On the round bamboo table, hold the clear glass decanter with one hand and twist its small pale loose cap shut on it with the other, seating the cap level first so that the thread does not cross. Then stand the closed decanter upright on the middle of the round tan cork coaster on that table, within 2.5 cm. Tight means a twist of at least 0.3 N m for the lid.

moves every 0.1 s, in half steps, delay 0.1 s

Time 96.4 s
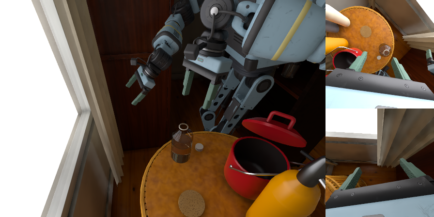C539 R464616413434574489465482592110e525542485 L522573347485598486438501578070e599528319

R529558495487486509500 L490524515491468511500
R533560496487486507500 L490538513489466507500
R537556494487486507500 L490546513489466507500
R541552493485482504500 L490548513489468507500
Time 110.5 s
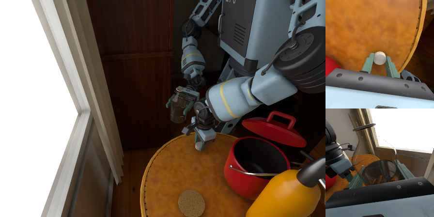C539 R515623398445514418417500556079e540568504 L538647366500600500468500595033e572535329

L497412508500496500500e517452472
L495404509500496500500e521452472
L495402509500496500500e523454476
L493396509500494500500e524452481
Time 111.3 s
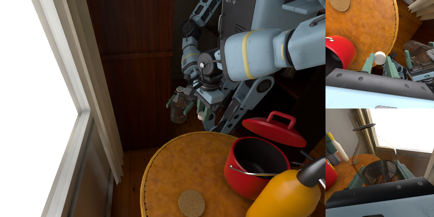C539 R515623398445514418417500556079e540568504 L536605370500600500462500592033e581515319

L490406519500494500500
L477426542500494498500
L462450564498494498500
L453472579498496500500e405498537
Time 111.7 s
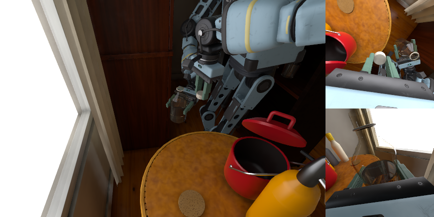C539 R515623398445514418417500556079e540568504 L532587377500600500458500591033e580510318

L450486585500496500500e402500547
L454492581500494500500e412504550
L459492576500494500500
L467492563
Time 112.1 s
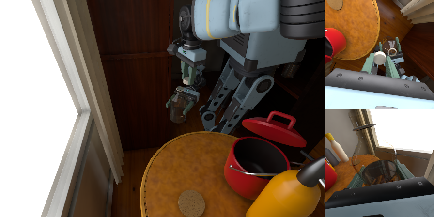C539 R515623398445514418417500556079e540568504 L522583394500600499454501589033e560510328

L474494547502498500500
L485498526
hold
hold
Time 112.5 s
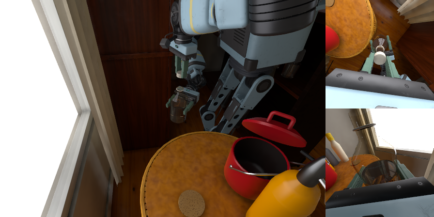C539 R515623398445514418417500556079e540568504 L517582403501600500453500588033e550511335

hold
hold
L502524500
L502546502
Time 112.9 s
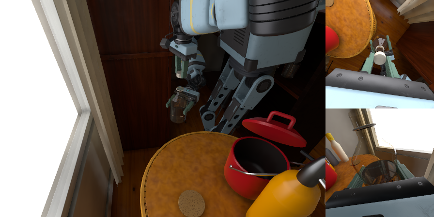C539 R515623398445514418417500556079e540568504 L517583403500600500453500588033e550511335

L500552502
L500542500
L502526500
hold
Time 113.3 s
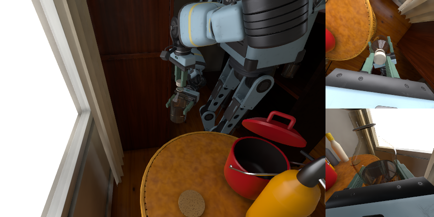C539 R515623398445514418417500556079e540568504 L517593403501600500453500588033e550517337

hold
hold
L500500500500494500500
L498500500500482500500
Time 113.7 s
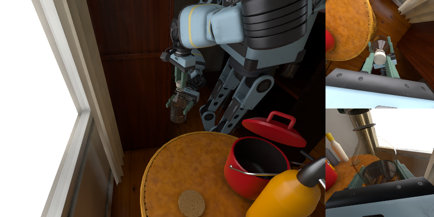C539 R515623398445514418417500556079e540568504 L517594403500600500452500588033e550517337

L498502500500476500500
L502504500500474500500
L504504500498474500500
L504502500498474500500
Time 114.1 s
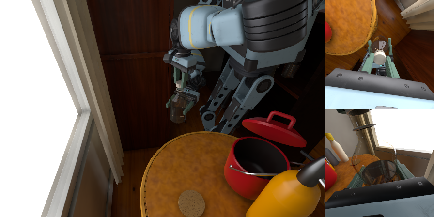C539 R515623398445514418417500556079e540568504 L517594403500600501437500578033e550518337

L502502502500474500500
L500502504500474500500
L498502502500474500500
L496500500500474500500
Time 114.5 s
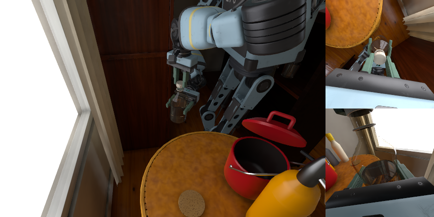C539 R515623398445514418417500556079e540568504 L517594404501600500423500564033e551520337

L496500500500474500500
L496502498500474502500
L500502496500474502500
L502502496500474500500
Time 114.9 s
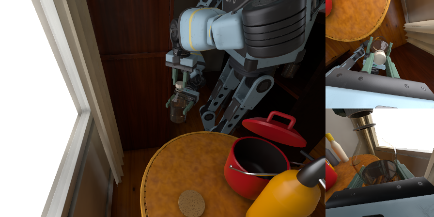C539 R515623398445514418417500556079e540568504 L517595403500600500412500548033e551521337

L504502498498474500500
L506502501498474500500
L504502504500474500500
L502502504500474500500
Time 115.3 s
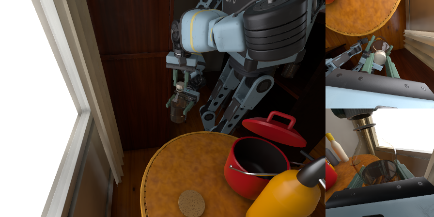C539 R515623398445514418417500556079e540568504 L518595403500600500404500529033e552522337

L500502502500480500500
L498502500
L498502500
L500502500
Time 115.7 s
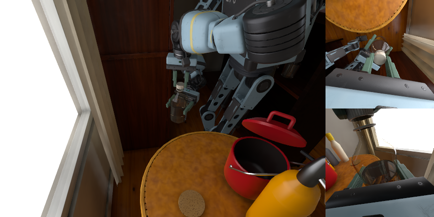C539 R515623398445514418417500556079e540568504 L517596403500600500402500518033e552524337

L500502500
hold
hold
hold
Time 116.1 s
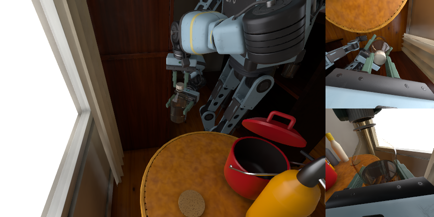C539 R515623398445514418417500556079e540568504 L517596403500600500402500518033e552524337

hold
L502502500
L502504500
L500504500
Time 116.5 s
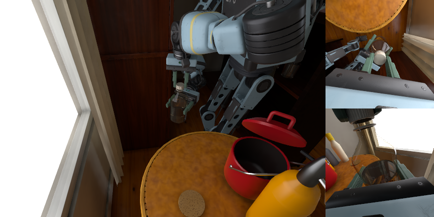C539 R515623398445514418417500556079e540568504 L517596403500600501402500518033e553524337

L500504500
hold
hold
hold
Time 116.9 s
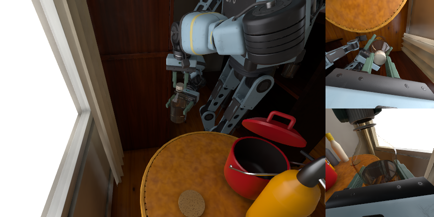C539 R515623398445514418417500556079e540568504 L517596403500600501402500518033e553524337

L502504500498522500500
L500504500498548500500
L500504500500576500500
L500504498500596500500e490482503
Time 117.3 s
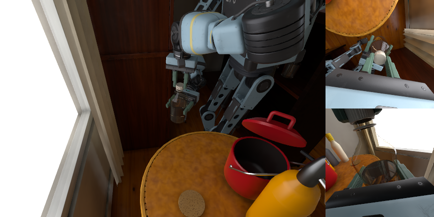C539 R515623398445514418417501556079e540568504 L517597403500600501409500541033e552524337

L500504500500606500500
L500504500498608500500
L500504500498610500500
L502504500500610500500e487482507
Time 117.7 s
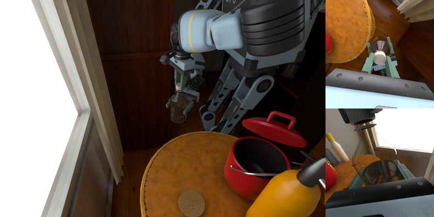C539 R515623398445514418417501556079e540568504 L517597403500600501465499593033e551520337

L502504500500608500500
L502504502498608500500
L502504502498610502500e487482511
L502504500498610500500
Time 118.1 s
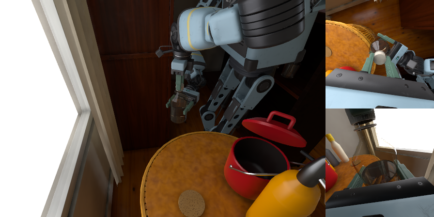C539 R515623398445514418417501556079e540568504 L517597404500600501543499590033e549517338

L502504498498608500500
L502506500500608500500
L502504500500610500500e487482509
L502504500498610502500
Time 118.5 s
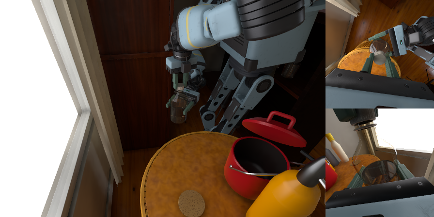C539 R515623398445514418417501556078e540568504 L517597404500600501595499531033e547514338

L502504500500610502500
L502504500500608502500
L502504498500608500500e489482509
L504504498500608500500
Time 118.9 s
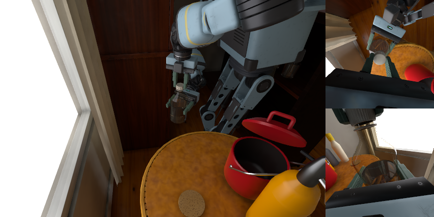C539 R515623398445514418417500556078e540568504 L517597404500600501588500452033e546510340

L504504498500610502500
L504504498500608502500e491484509
L502504498500594500500
L502504498498580500500
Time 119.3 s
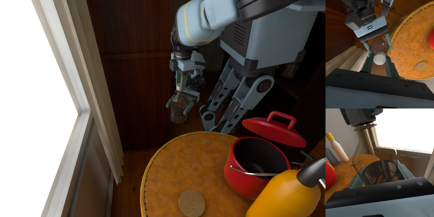C539 R515623398445514418417499556078e540568504 L517597404500600501527501404033e544506341

L502504498498562500500
L504504498500546500500
L504504498500526500500
hold
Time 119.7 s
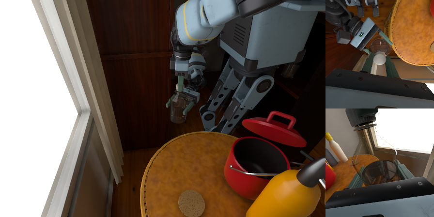C539 R515623398443514419418499557078e540568504 L517597404500600501489501401033e543504341

hold
R502496500498496498531
hold
hold
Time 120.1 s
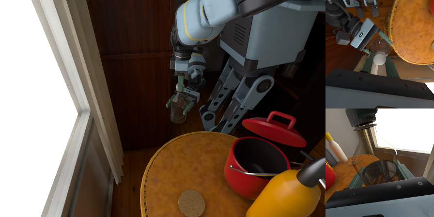C539 R515622398443513419418499557085e540568504 L518598403500600501487500401033e543504341

L498496502500502500500
hold
hold
R500502502
